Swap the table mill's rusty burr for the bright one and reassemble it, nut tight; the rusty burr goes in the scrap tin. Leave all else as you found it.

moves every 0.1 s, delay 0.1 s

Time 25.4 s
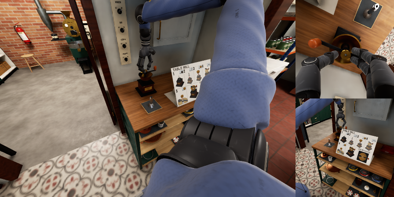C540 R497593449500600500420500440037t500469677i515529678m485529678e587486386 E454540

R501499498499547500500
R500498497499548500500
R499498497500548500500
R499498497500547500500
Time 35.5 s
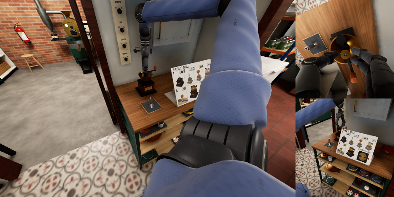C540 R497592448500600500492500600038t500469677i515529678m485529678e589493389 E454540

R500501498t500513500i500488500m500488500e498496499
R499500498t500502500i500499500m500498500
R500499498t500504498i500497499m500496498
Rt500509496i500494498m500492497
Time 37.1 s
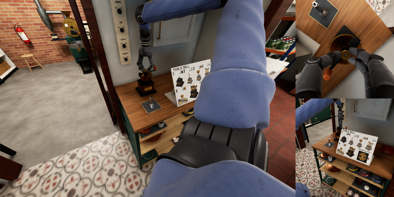C540 R497593449500600500404500528021t500478676i515521677m485521678e585484385 E454540

R500497499501451500500
R500497499501451500500
R500497499501452500500
R499497499501452500500
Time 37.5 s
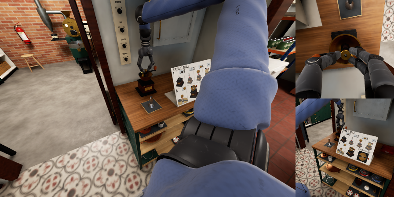C540 R497593449500600500407500464021t500478676i515521678m485521678e584481383 E454540

R499497499500452500500
R499497499500451500500
R499497499501451500500
R499497499501452500500
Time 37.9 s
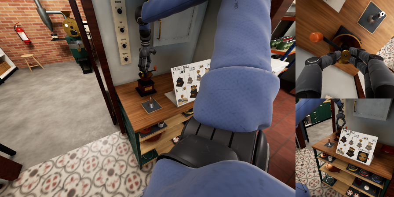C540 R497593449500600500464500407021t500478676i515521678m485521678e579473379 E454540

R499497499501451500500
R499497499501450501500
R499497498501449501500
R499497498501449500500
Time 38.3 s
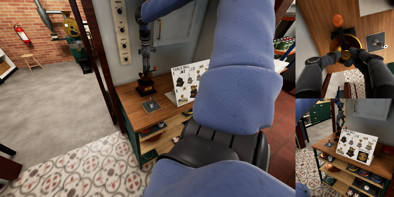C540 R496593449500600500538500407021t500478676i515521678m485521678e574466375 E454540

R499496498501449500500e485488495
R499496498501449500500e487489494
R500496499501449500500
R500496498501450500500
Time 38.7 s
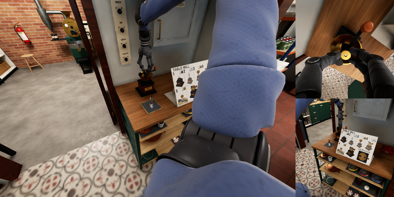C540 R496593449500600500592500460021t500478676i515521678m485521678e567459371 E454540

R500496498501449500500
R500496499501449500500
R500496499501449500500
R500496499501451501500e486492495
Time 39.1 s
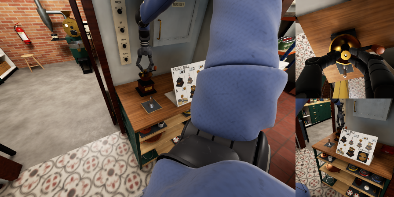C540 R496593448501600500594500535021t500478676i515521678m485521678e559453366 E454540

R500496499501453501500e494498499
R501496499501454500500e499502502
R501496499501453500500e500503503
R500496499500464500500e500503504
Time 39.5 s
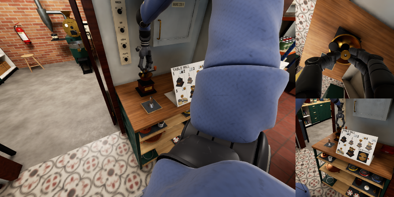C540 R496593448500600500548500588021t500477676i515521678m485520678e558451365 E454540

R500496499500483500500e499503504
Re499503504
R499496499501500500500
hold
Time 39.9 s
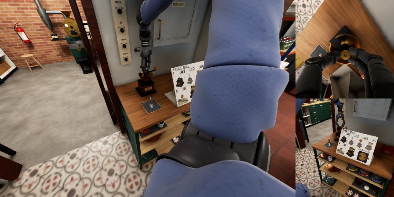C540 R497593448500600500534500594021t500477676i515521678m485520678e558451365 E454540

hold
Rt500507498i500495499m500495499e503506506
R499496499500502500500t500499500i500499500m500499500e508509509
R499496499500506500500t500499500i500501500m500501500e513513512
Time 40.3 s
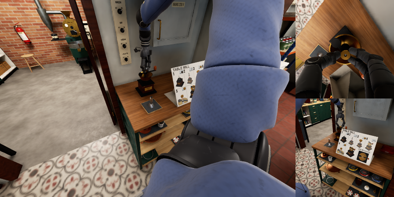C540 R497593448500600500534500594022t500477676i515521678m485521678e559452365 E454540

R499496499500512500500t500498500i500503500m500502500e519519515
R499496499500524500500t500497499i500504499m500504499e522523518
R499497499500535500500t500494500i500506500m500506500
R499498499499542500500t500495500i500505500m500506500
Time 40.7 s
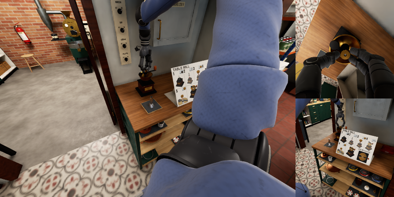C540 R496592448500600500558500582028t500473676i515524678m485524678e567458370 E454540

R499499498499547500500i500504500
R500499499500550500500i500502500
R500499499500551500500
R500498499499551500500
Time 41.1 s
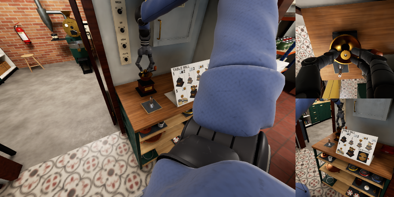C540 R496592449500600500599500514037t500469676i515529678m485530678e574466375 E454540

R500498500499551500500
R500499500500551500500e510521514
R501499499500551500500
R501499499499548500500
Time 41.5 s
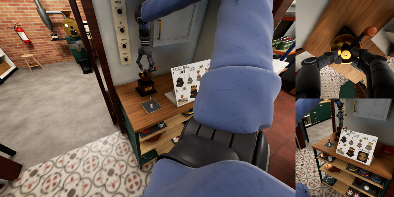C540 R496592449500600500580500440038t500469676i515529678m485530678e580473380 E454540

R501498498499545500500e501509507
R500498498500543499500
R500498498500545500500
R501499499500548500500
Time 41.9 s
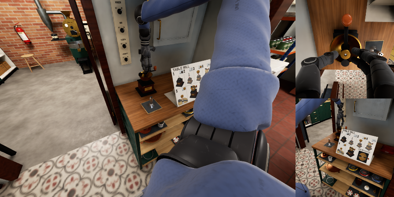C540 R496592449500600500525500403038t500469676i515529678m485530678e582477382 E454540

R502499499499548500500
R501499498499548500500
R501499498500548500500
R501498498500549500500
